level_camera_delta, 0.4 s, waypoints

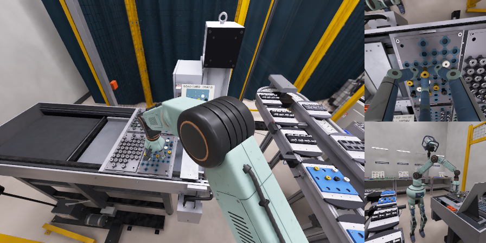R -130 595 399, 0 100 0, -75 0 66, 12, tips 0 -14 145, 11 7 145, -14 7 145. Base. Camera 626, 0 66 75, 100 0 0

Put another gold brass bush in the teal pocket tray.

R499518500500500500498t500521488i473486480m528483478 B500500500
